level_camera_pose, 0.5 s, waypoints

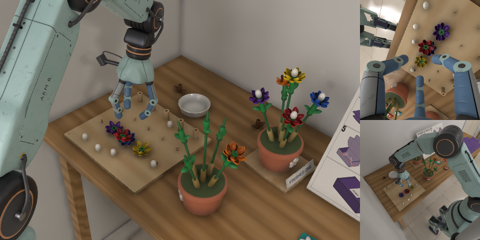R -115 748 934, -16 96 -21, 69 26 67, 52, tips 0 -34 147, 30 17 146, -29 17 147. Base. Camera 1658, 1 64 77, 100 -2 0
R471687483484596479569526567052t500500500i500500500m500500500 B500500500

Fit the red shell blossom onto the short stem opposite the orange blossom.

R467703485471595485584533544052
